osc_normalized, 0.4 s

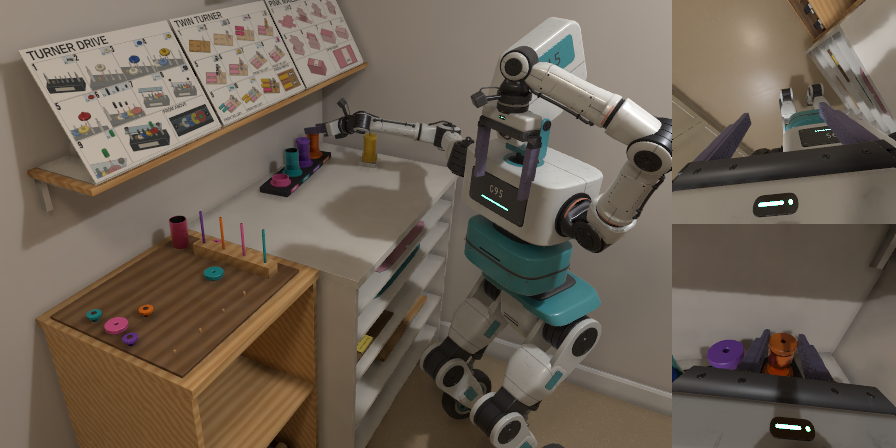R 216 -932 134, 31 -90 -31, -94 -33 0, 51. L 275 134 351, 0 0 -100, 0 -100 0, 128. Base. Camera 1142 981 876, -42 -77 -48, -88 47 0

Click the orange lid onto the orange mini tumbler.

[0.006, 0.000, -0.066, 0.000, 0.000, 0.000, 0.37, 0.000, 0.000, 0.000, 0.000, 0.000, 0.000, -1.00, 0.000, 0.000, 0.000]
